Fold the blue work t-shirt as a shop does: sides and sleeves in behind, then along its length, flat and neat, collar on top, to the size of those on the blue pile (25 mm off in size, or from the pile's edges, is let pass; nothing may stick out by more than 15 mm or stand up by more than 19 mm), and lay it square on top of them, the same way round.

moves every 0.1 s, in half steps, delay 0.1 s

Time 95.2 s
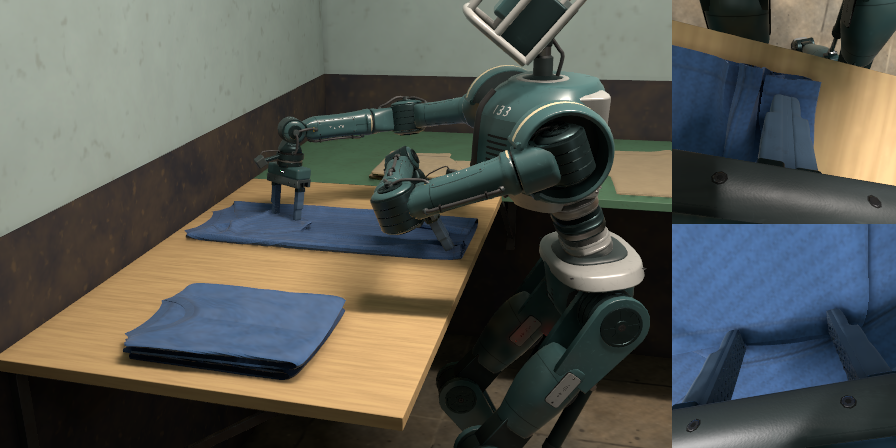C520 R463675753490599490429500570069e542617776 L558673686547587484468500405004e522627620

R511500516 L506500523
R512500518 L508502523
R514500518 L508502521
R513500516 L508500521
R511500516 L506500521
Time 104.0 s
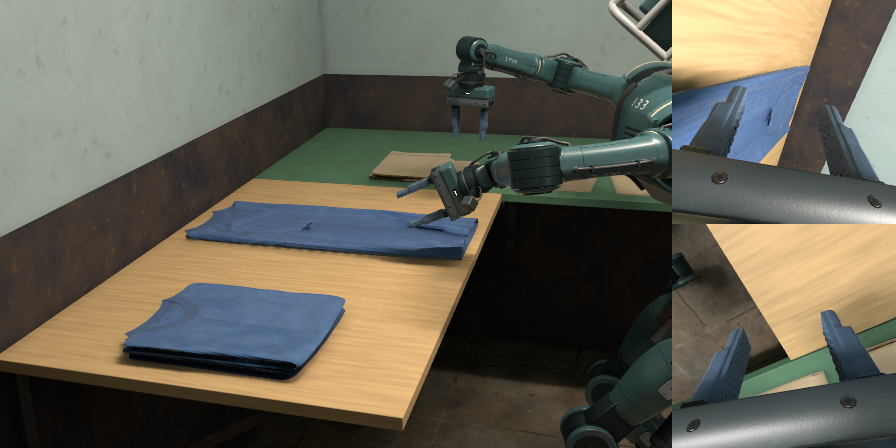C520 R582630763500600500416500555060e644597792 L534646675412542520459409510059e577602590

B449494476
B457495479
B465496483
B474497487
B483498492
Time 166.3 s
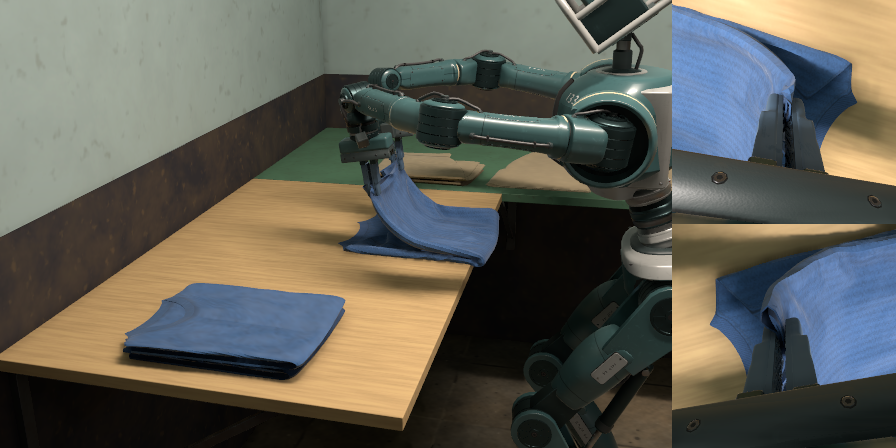C520 R532645744515599495594484469005e592590781 L516645695515599495406516531004e543590630

R479540507499500498500 L479540507
R479540507499500498500 L481540506499500498500
R481542506499500498500 L481542506499500496500e502518527
R481542506499500498500 L480542504
R481542506499500496500 L483542506499500498500
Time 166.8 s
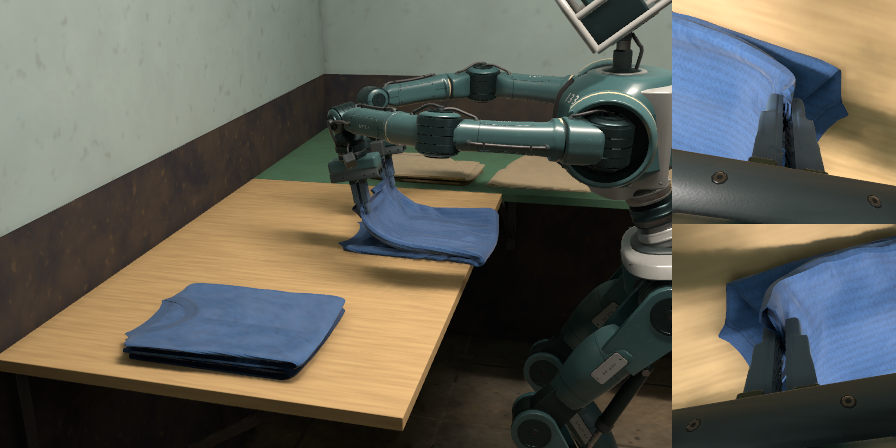C520 R527656745518598494593481469005e588597776 L510656697518598494407519531004e543596637

R483540506 L483542506499500498500
R485540505499500498500 L485540505
R487536506 L487536504497500499500
R489532504499500498500 L490534503497500497500
R490528503 L492528502
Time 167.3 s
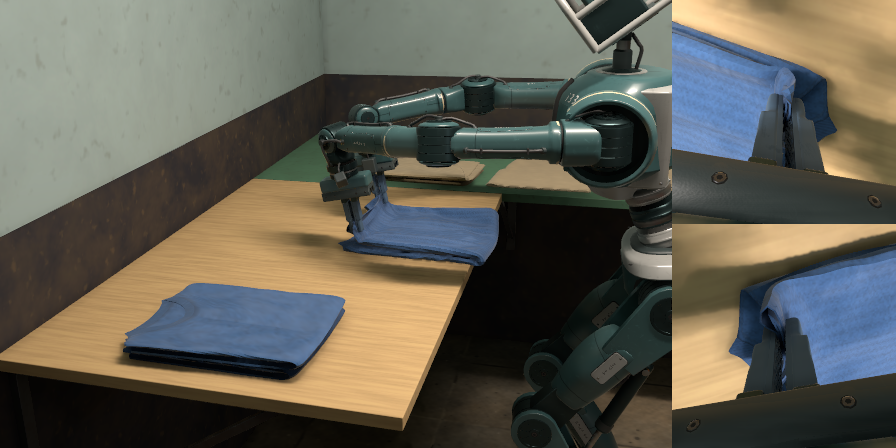C520 R522668747521598493593478469005e584605768 L506668698520598493407522531004e544604646

R492524502 L494524502
R494518502 L494516500
R496512501 L496512501
R498506501
L500502500499500498500
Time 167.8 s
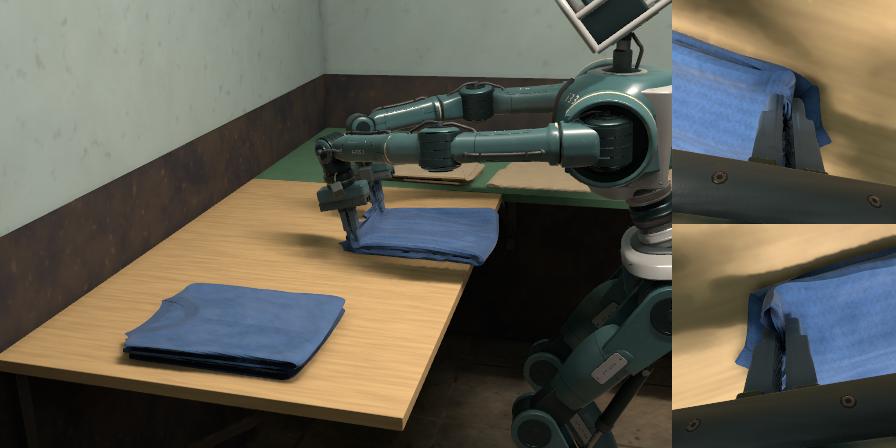C520 R521672747521598493593478469005e583608764 L505672699521598493407522531004e545607649

R500500500499500498500
hold
hold
hold
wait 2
R502500499
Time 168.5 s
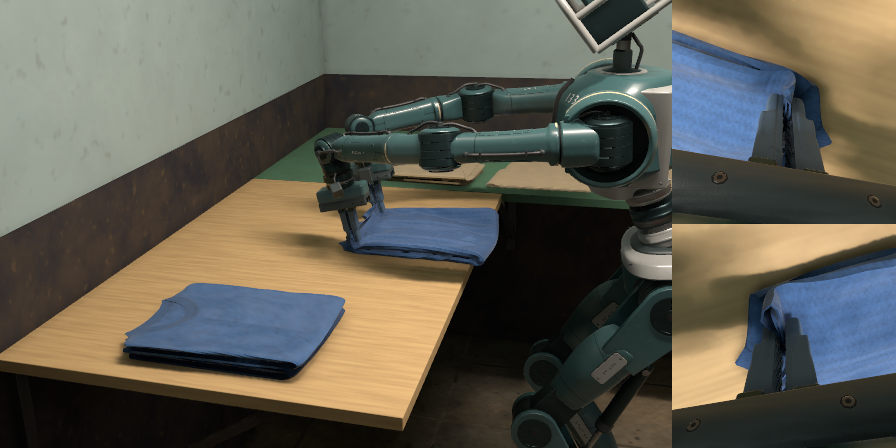C520 R521672747522597493592477469005e583608764 L505672699521597493408523531004e545607650

hold
hold
hold
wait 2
R496500501502500506507 L496502501502500506510
R492500502503500510515 L490502503505500509515
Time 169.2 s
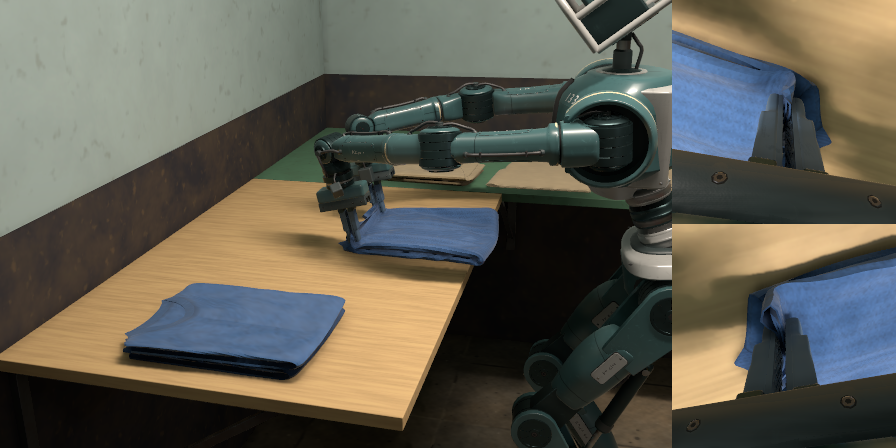C520 R521672747521597493592478469005e583608764 L505672699521597493408522531005e545607650

R490500503504502511500 L490500503506500511500
R492500501503500510509 L491498505503500510508
R490500503503500510500 L490498503503500510500
R490498503502500512508 L490500503504500511507
R490498503502500512500 L490500503504500511500
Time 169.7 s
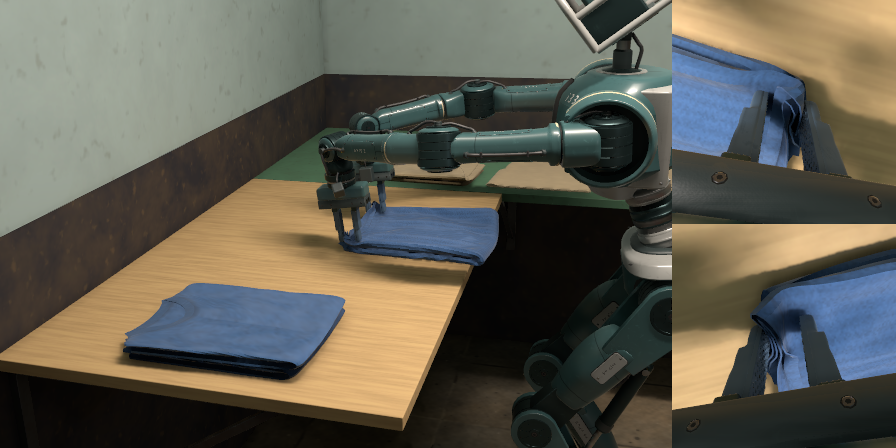C520 R518672748510599496594489468035e585606770 L502672700510599497406511532034e544606644

R492498502504500511507 L490498503504500511508
R492500502503500510500 L490498503503500510500
R490498503503500510500 L490498503503500510500
R493498504502500508500 L492498502502500508500
R494498502 L494498502
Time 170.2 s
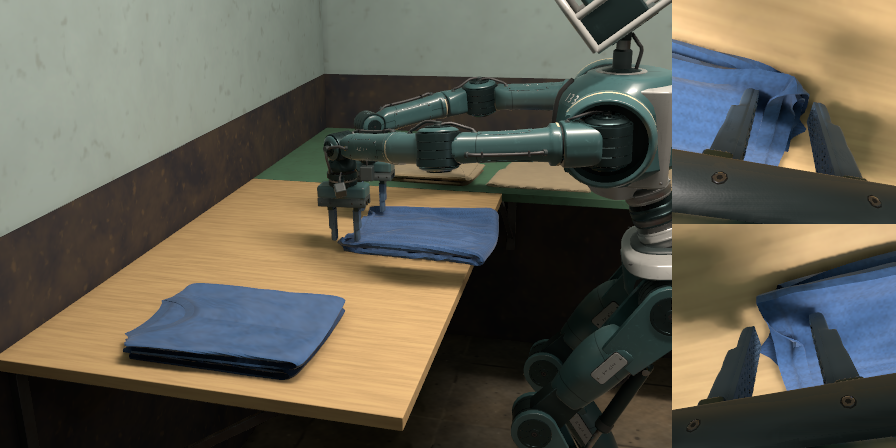C520 R516672749502600499595498468042e587606773 L500672701502600500405502532042e543605641

R490498503501500504500 L490498503501500504500
R487498504501500504500 L489498504502500506500
R487496504502500506500 L487496504502500506500
R485496505502500506500 L485498505502500506500
R483498506502500506500 L483498506502500506500
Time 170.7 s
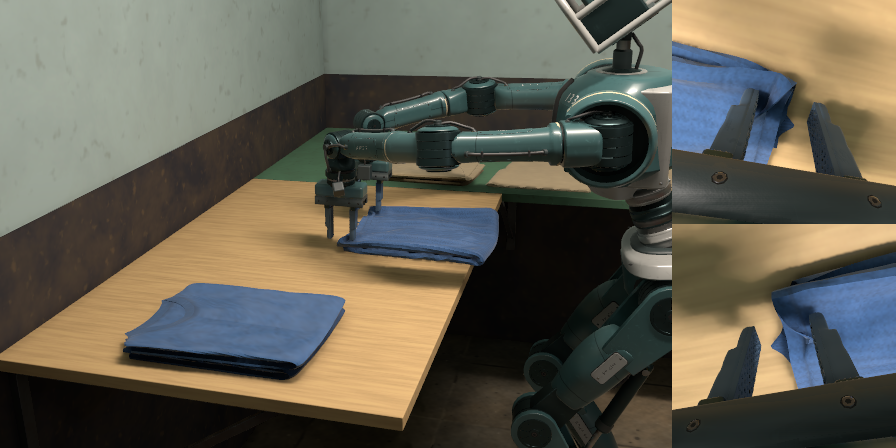C520 R513671750497600500595502468042e587605772 L497671701498600501405497532042e543604641

R483500506502500506500 L483500506502500506500
R483500506502500506500e495490491 L483500506502500506500
R483498506502500506500e495492491 L483498506502500506500
R483496506502500506500 L483498506502500506500
R483500506502500506500 L483498506502500506500
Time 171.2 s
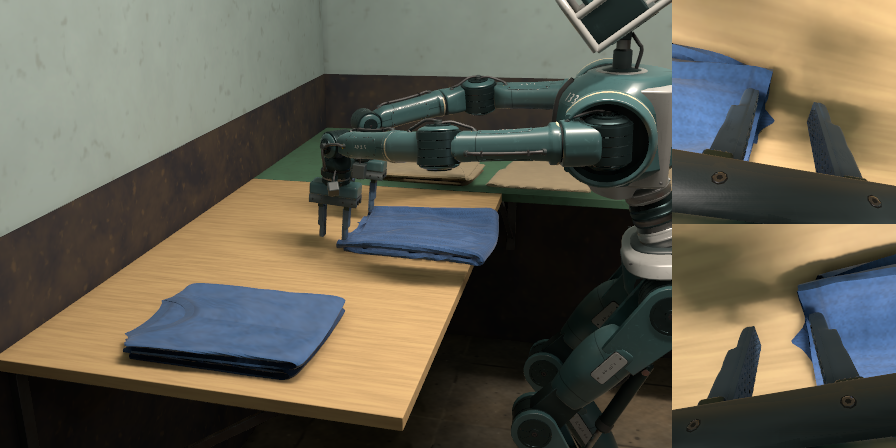C520 R509670751492600502594508468042e585604770 L492671703492600503406492532042e544605643

R483498506502500506500 L483498506501500504500
R485498505 L485498505501500504500
R489498504501500504500 L489500504501500504500
R492498502 L492498502
R497490503 L496490501501500502500
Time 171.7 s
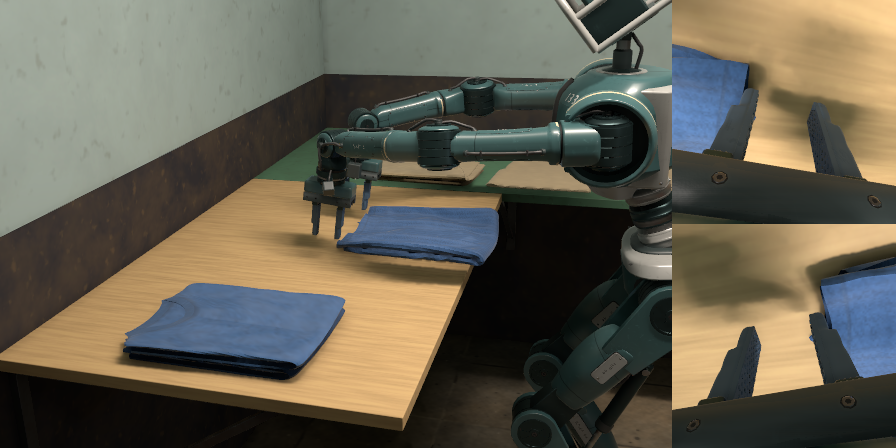C520 R505670753488599503594512468042e584605768 L488670704489599504406488532042e544605646

R498482501501500502500 L498482501501500502500
R500470500501500504500 L499470498501500504500
R504460499502500506500 L504458499502500506500
R506450498502500506500 L506450498502500506500
R508446498502500508503 L508448498502500508503e495464472
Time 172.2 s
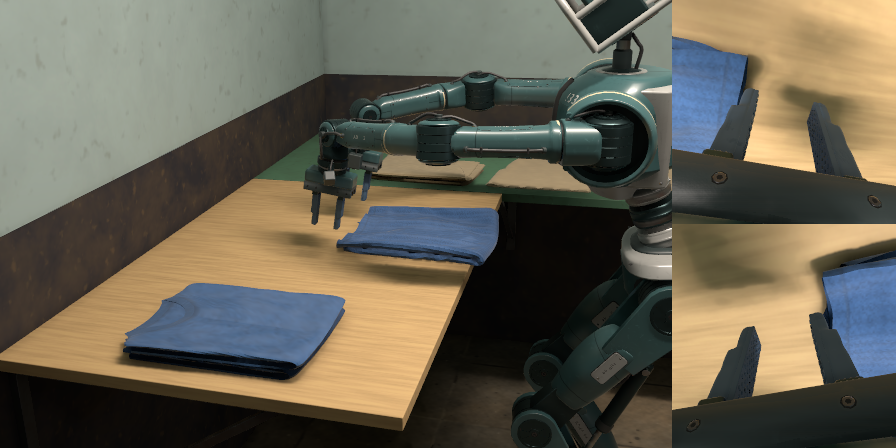C520 R505663753485599504594516468042e586602771 L488663704485599505406484531042e544602643

R512448498502500508500 L511448496502500508500e498460467
R516450497502500508504 L515448493502500508500
R520450498502500508500e520466529 L516450491502500508500
R524450496503500510505e523462530 L519450487503500510500
R528452497503500510500 L523452486503500510500
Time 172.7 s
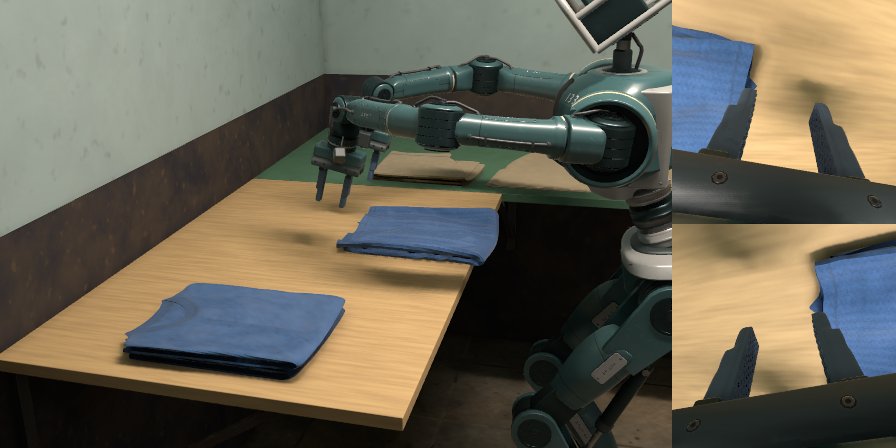C520 R510647752477597507592524469047e592591780 L492647702477597508408475531045e543591632

R530456496502500508500 L527454485502500508503
R532458496502500506500 L527458485502500508500
R532460496502500508503 L528460482502500508503
R535464497502500508500 L530464482502500506500
R533470498502500506500 L526468483502500506500
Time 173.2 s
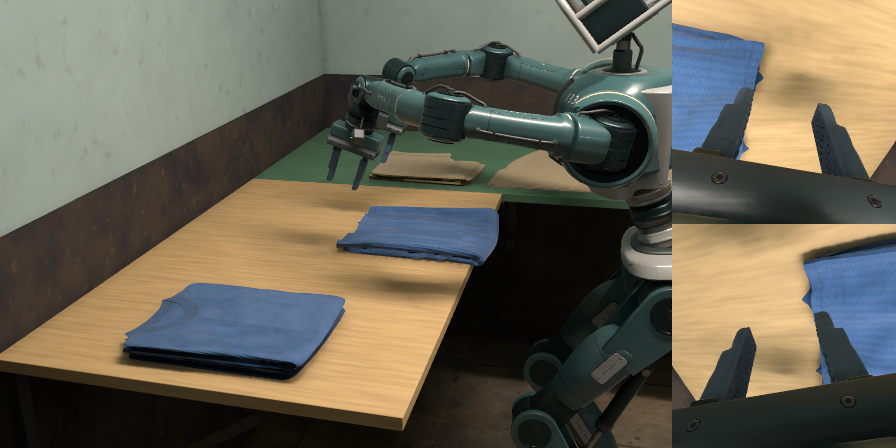C520 R518636751469595510590532470050e599585788 L500636697470595510410468530049e544585621

R525478498 L521478487
R516484499501500502500 L514486491501500502500
L508494498
R502498499 L502498499
hold
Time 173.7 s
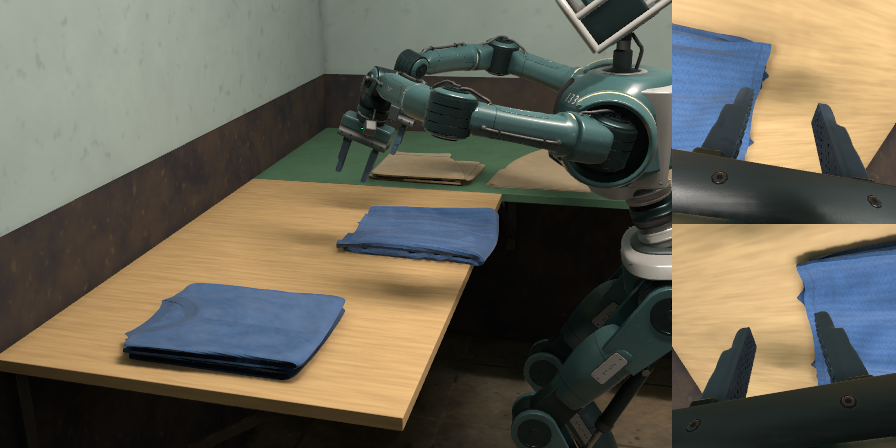C520 R522632751467594510589534470050e602583790 L503632695467594511411466530049e545583617

hold
E508503
E532510
L500500500 E565521
E596531
E613536
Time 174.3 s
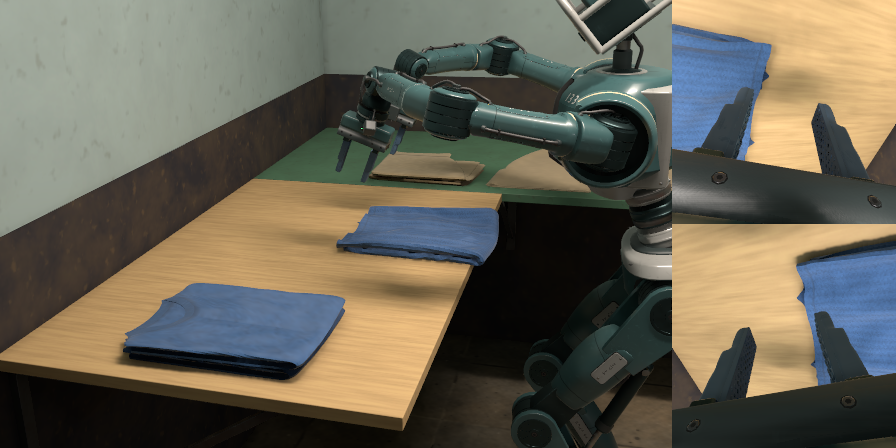C520 R522632751467594510589534470050e602583790 L503633695468594511411466530049e545583617

E611535
E589528
E555517
hold
hold
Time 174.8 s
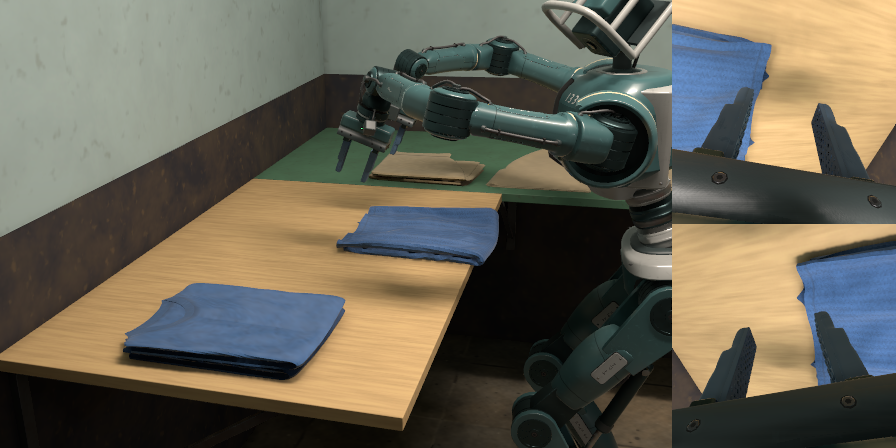C520 R522632751467594510589534470050e602583790 L503632695468594511411466530049e545583617

hold
hold
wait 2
L500498500
R500492500e500486500 L500490500e503484499
R500476500e500472500 L500476500e503470499
